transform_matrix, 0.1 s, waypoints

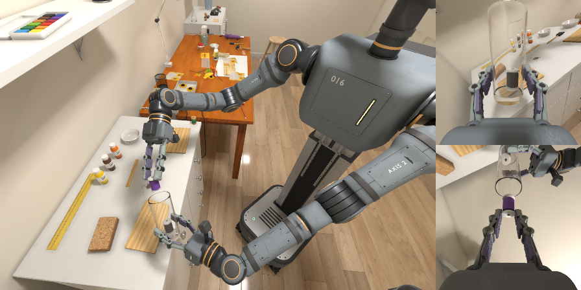R 623 -234 279, 60 65 -47, -56 76 34, 26. L 655 -145 132, 33 -94 -9, -90 -28 -34, 60. Camera 687 118 743, -44 -51 -74, -77 64 2
right matrix: -0.575 -0.559 0.598 0.623 -0.057 0.756 0.652 -0.234 -0.817 0.341 -0.466 0.279; gripper: 0.026
left matrix: -0.290 -0.900 0.325 0.655 -0.190 -0.279 -0.941 -0.145 0.938 -0.335 -0.090 0.132; gripper: 0.060

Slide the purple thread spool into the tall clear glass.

right matrix: -0.576 -0.556 0.599 0.623 -0.064 0.761 0.646 -0.234 -0.815 0.334 -0.474 0.327; gripper: 0.020
left matrix: -0.299 -0.897 0.326 0.654 -0.192 -0.278 -0.941 -0.146 0.935 -0.344 -0.089 0.182; gripper: 0.050
